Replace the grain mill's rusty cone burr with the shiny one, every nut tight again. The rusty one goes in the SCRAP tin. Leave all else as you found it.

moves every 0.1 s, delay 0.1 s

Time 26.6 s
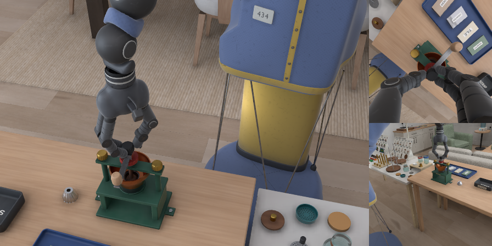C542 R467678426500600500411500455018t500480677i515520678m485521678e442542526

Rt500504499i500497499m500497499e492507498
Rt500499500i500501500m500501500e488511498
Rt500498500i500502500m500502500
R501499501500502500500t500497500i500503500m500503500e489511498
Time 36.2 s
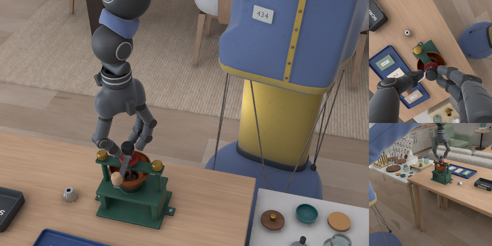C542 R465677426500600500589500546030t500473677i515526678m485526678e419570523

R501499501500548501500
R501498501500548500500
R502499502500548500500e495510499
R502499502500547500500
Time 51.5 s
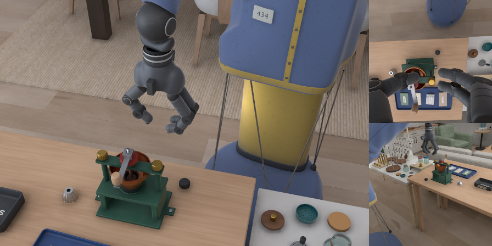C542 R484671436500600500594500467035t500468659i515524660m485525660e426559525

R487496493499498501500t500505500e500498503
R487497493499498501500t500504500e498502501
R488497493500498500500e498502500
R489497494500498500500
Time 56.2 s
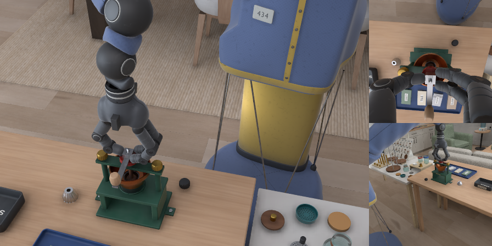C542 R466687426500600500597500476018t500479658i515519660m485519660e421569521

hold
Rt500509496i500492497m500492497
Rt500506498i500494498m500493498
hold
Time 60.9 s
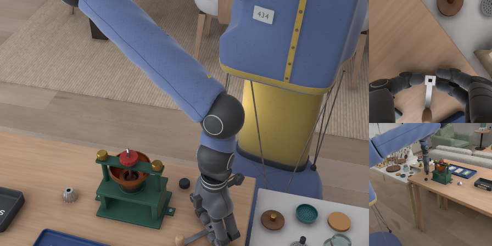C542 R515733407500600500552500415024t500475658i515521660m485523660e444600475

R501490501
R501480500i500502500
R501469500m500501500
R502462501i500500499e502477508
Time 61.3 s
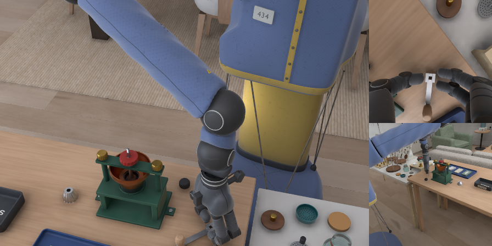C542 R515729407500600500552500415026t500475658i515524661m485523660e444598477

R502457501t500500501e503473510
R502456501
R501465500
R501477499
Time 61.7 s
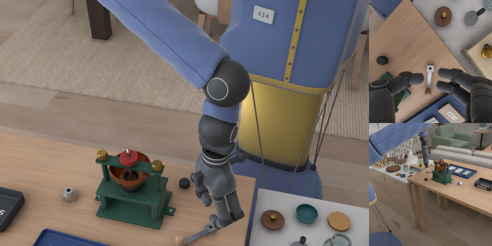C542 R515710407500600499552499415027t500475659i515524660m485524660e444586482

R501489500
hold
hold
hold
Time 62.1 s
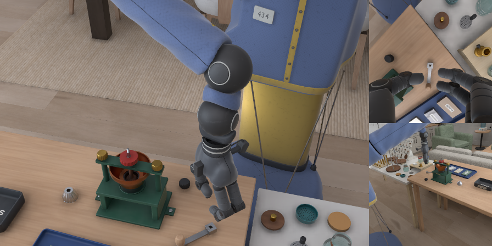C542 R515706407500600500552500415027t500475659i515524660m485524660e444584483

Rt500497503i500502503m500503503
Rt500483513i500516513m500517513
Rt500461520i500540520m500541520
Rt500445516i500551516m500552516
Rt500454506i500545506m500545506
Rt500473499
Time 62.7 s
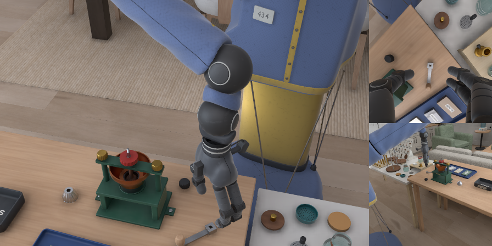C542 R515706407500600500552500415097t500440679i515559680m485560680e445584483

Rt500486497i500516498m500516498
hold
Ri500505499m500505499
hold
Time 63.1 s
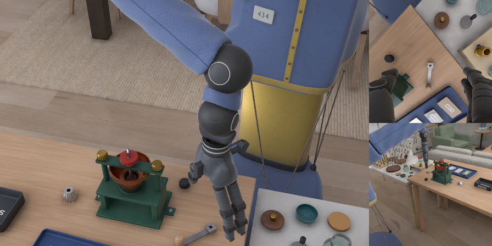C542 R515706407500600500552500415152t500409677i515589679m485590678e445584483

R501493501t500508500i500492500m500491500
R501483501t500512500i500488500m500488500
R498475502500502500500i500489500m500489500e501487507
R495473503500506500500t500509499i500490499m500490499
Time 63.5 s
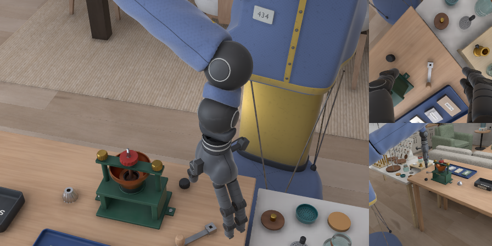C542 R515701407500600500552500414140t500418677i515581679m485581679e445581485

R492474504500509500500t500507499i500490499m500490499
R491474504500510500500t500506500i500489500m500489500e498485512
R491474504501510501500t500506500i500488500m500488500e503476514
R490474505501510501500t500507500i500488500m500488500e503477514
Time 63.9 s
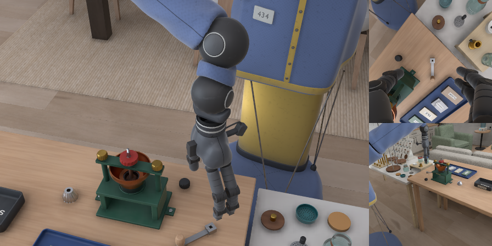C542 R511690409500600500540499408120t500426677i515568678m485568678e444573491

R488477506500510500500t500508500i500488500m500488500e496485515
R484480508500510500500t500508500i500488500m500488500
R481482508500511500500t500508500i500488500m500488500
R480485509500511500500t500509500i500488500m500488500
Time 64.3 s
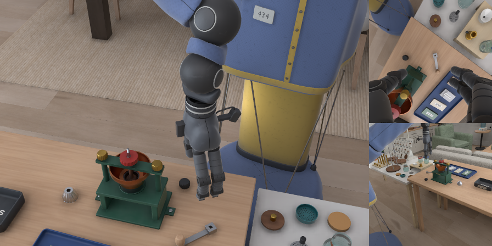C542 R504681411500600500525500403096t500435677i515554678m485554678e440568498

R479489510501511501500t500509500i500488500m500488500e489495516
R478491510501510501500t500510500i500488500m500488500e494487518
R477492510500510500500t500509500i500488500m500488500e493487519
R477494511500510500500t500511500i500495500m500495500e488495518
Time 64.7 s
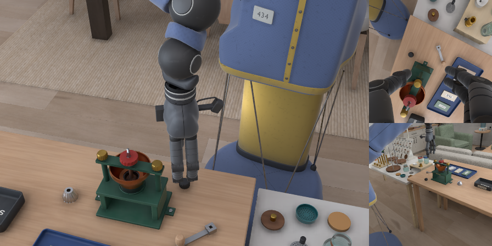C542 R496677415500600500511500401075t500445677i515542678m485542678e437565504

R476495511500510500500t500512500i500495500m500495500e486502516
R476495510500510501500t500512500i500497500m500497500
R477494510500509501500t500512500
R477493511500509500500t500503499i500495499m500495499
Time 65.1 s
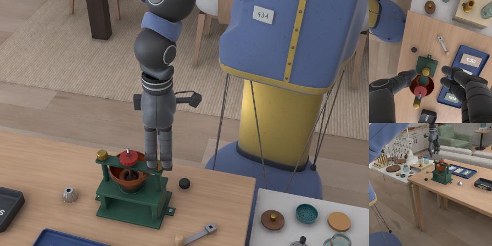C542 R483675420500600500494500400052t500460677i515534678m485534678e430563514

R477493511500510500500t500503500i500499500m500499500
R477494510501510501500t500504499i500497499m500497499e489501514
R477496510501510501500t500510498i500494499m500494499e491501513
R479497509500510500500t500501500i500499500m500499500e489503513
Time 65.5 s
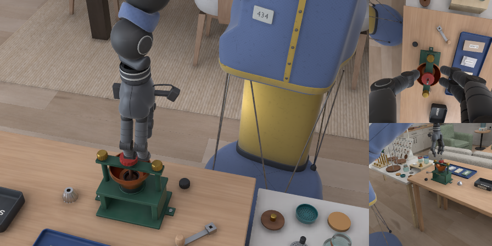C542 R474673424500600500481500402045t500464676i515532678m485532678e425564520

R484503508500507500500t500499501i500502501m500502501
R491512505500503501500
R497519502500501501500
R500518500
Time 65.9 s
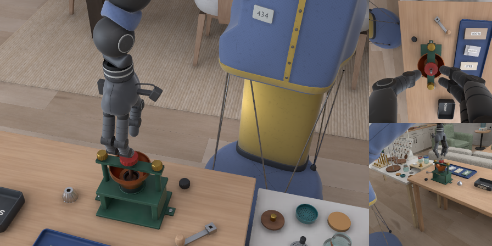C542 R466675427500600500471500404042t500466677i515531678m485531678e421566524

R501514501i500501500m500501500
R502508501
R502504501
R502503500
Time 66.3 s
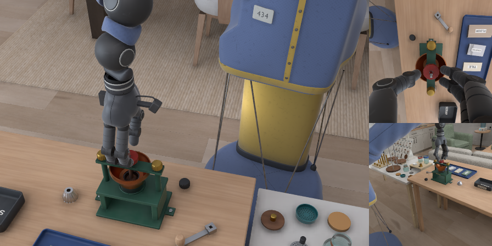C542 R466682427500600500471500404044t500466677i515532678m485532678e419570522

R501504500
R501504500
R501503501
R502503501
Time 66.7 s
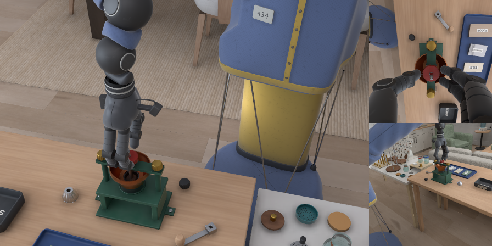C542 R466685427500600500471500404044t500466677i515532678m485532678e419571522

R502503501e500502498
R501504500e500502498
R501502500
hold
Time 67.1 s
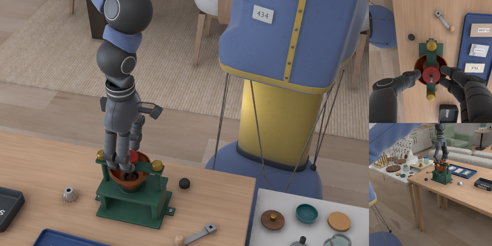C542 R466687427500600500471500404044t500466677i515532678m485532678e419572521

Rt500505500i500495500m500495500
hold
Rt500505500i500495500m500495500
Rt500503499i500498499m500498499
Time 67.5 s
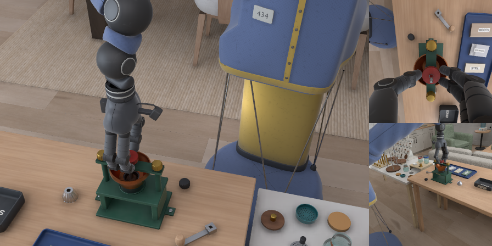C542 R466687427500600500471500404037t500469677i515529678m485529678e419572521

Rt500508497i500494498m500494498
Rt500513496i500490497m500490497
Rt500515495i500489497m500489497
Rt500515495i500489497m500489497
Rm500489497
hold
Ri500489497
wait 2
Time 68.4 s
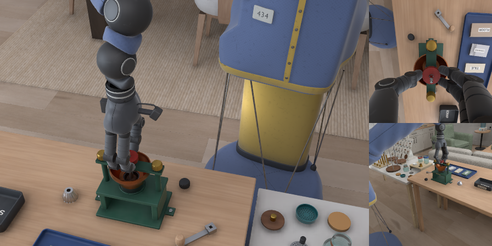C542 R466687427500600500471500404034t500471676i515528678m485528678e419572521

hold
R502497501
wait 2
R501497501500488500500
R501497501500475500500
R501497501500464500500e505493500
R500497501500457500500
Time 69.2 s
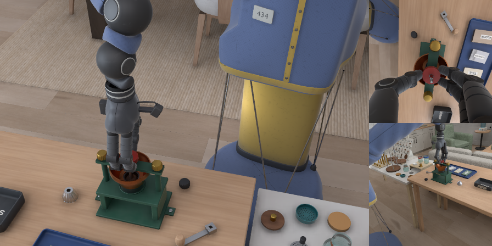C542 R466687427500600500495500400034t500471676i515528678m485528678e420570522

R501497500500453500500e507491500
R500497500500452500500
R501497500500452500500e508490499
R501498500500452500500
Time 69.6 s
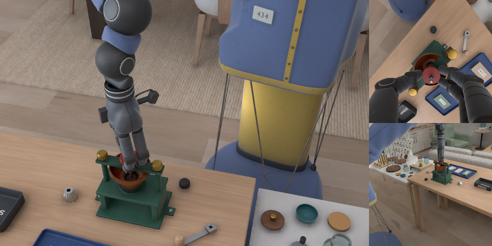C542 R466687427500600500554500416034t500471676i515528678m485528678e422567522

R501497500500452501500e509489499
R501497499500452500500
R501498499500452500500e509489499
R501497499499451500500
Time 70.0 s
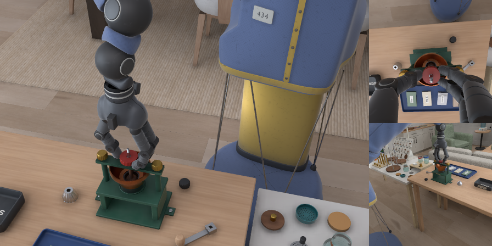C542 R465687426501600500598500480034t500471676i515528678m485528678e427560522

R501497500499451500500e511488499
R502497500500450500500
R502497499500450501500
R502498499499450500500e512488498
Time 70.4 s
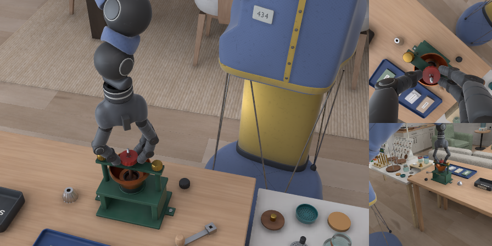C542 R465687426500600500590499544034t500471676i515528678m485528678e430556522

R502497500499450500500
R502497500499449500500
R502498500500450500500e514489498
R503497500500450500500
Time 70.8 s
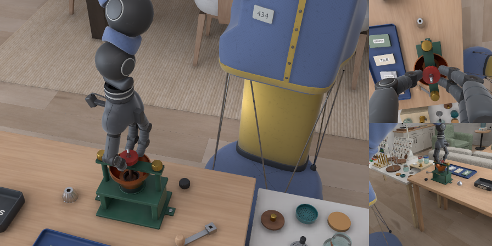C542 R466687426500600500526500597034t500471676i515528678m485528678e438549522

R503497501499450500500e516487498
R502498501499450500500
R502497501499450500500e510493498
R502497501500451500500e503499499
